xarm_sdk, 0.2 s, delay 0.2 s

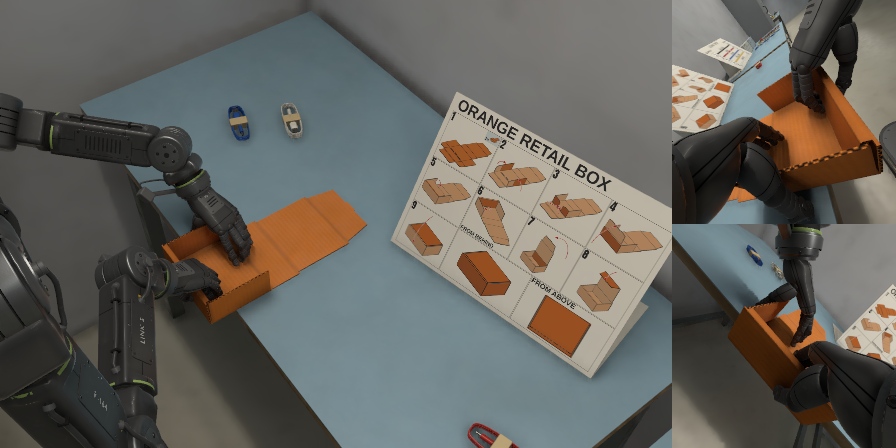R 339 21 819, 3 1 -100, 98 19 3, 15, tips 14 37 102, 18 66 105, 3 64 105, -10 61 102, -23 72 92. L 429 93 815, -7 -3 -100, -34 94 0, 81, tips 13 7 103, 17 -88 105, 3 -90 105, -10 -90 102, -24 -88 86. Base. Camera 95 -737 1878, 39 53 -75, 81 -59 0
right.set_servo_cartesian([338.9, 21.3, 819.2, 178.3, -0.1, 100.7])
right.set_gripper_position(162)
right.move_thumb(13.6, 37.0, 102.0)
right.move_index(17.6, 66.0, 105.2)
right.move_middle(3.3, 64.0, 104.6)
right.move_ring(-10.3, 61.2, 101.9)
right.move_little(-23.1, 72.5, 91.9)
left.set_servo_cartesian([428.8, 92.8, 815.0, -180.0, -4.2, -160.3])
left.set_gripper_position(850)
left.move_thumb(13.2, 6.9, 102.8)
left.move_index(17.4, -87.6, 104.7)
left.move_middle(3.3, -90.0, 105.0)
left.move_ring(-10.4, -90.2, 102.3)
left.move_little(-23.6, -88.2, 85.5)
base.move(0.0, 0.0, 0.0)

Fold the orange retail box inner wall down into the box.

right.set_servo_cartesian([340.5, 21.3, 819.2, 178.4, -0.1, 100.6])
right.set_gripper_position(4)
right.move_thumb(17.5, 64.2, 85.8)
right.move_index(16.6, 49.2, 101.7)
right.move_middle(3.3, 56.1, 103.2)
right.move_ring(-10.3, 58.3, 101.4)
right.move_little(-23.1, 71.1, 91.9)
left.set_servo_cartesian([425.9, 95.8, 806.0, -182.3, -4.9, -160.0])
left.set_gripper_position(715)
left.move_thumb(13.2, 6.6, 103.2)
left.move_index(17.4, -89.3, 104.7)
left.move_middle(2.3, -74.5, 107.3)
left.move_little(-23.5, -88.4, 85.7)
base.move(0.1, 0.1, 0.0)
